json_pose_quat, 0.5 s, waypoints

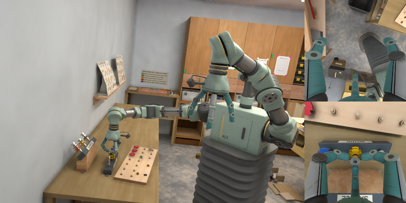R 465 -559 80, 0 0 -100, 97 26 0, 31, tips 0 -23 133, 20 12 132, -20 12 132. L 562 113 504, 0 0 -100, 0 -100 0, 142, tips 0 82 147, 71 -41 147, -71 -41 147. Base. Camera 1254 513 711, -69 -69 -22, -72 69 10
{"right": {"position": [0.465, -0.559, 0.080], "rotation": [0.001, -0.610, -0.792, 0.001], "gripper": 0.031, "thumb": [0.000, -0.023, 0.133], "index": [0.020, 0.012, 0.132], "middle": [-0.020, 0.012, 0.132]}, "left": {"position": [0.562, 0.113, 0.504], "rotation": [0.001, -1.000, 0.000, 0.001], "gripper": 0.142, "thumb": [0.000, 0.082, 0.147], "index": [0.071, -0.041, 0.147], "middle": [-0.071, -0.041, 0.147]}, "base": [0.000, 0.000, 0.000]}

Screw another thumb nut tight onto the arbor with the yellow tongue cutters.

{"right": {"position": [0.465, -0.559, 0.079], "rotation": [0.002, -0.036, -0.999, 0.001], "index": [0.021, 0.012, 0.132], "middle": [-0.021, 0.012, 0.132]}, "left": {"position": [0.562, 0.114, 0.504], "rotation": [0.000, -1.000, 0.000, 0.000]}}
